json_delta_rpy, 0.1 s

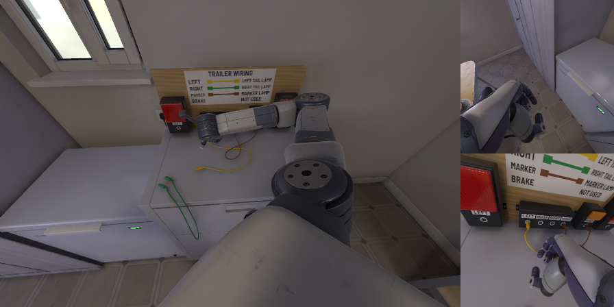R 504 -413 73, 35 14 -93, 24 -97 -5, 10, tips 17 29 106, 18 65 107, 6 43 74, -10 41 66, -21 39 60. L 473 348 174, 11 -38 -92, -81 -57 14, 10, tips 17 -29 107, 17 -65 108, 7 -44 74, -10 -40 66, -21 -39 60. Base. Head -53 46. Camera 99 -64 545, 42 -56 -72, -80 -60 0

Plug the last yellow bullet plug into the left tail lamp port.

{"right": {"position": {"x": -9.6, "y": 9.3, "z": -4.2}, "rotation": {"roll": -0.2, "pitch": 0.2, "yaw": 6.7}}}
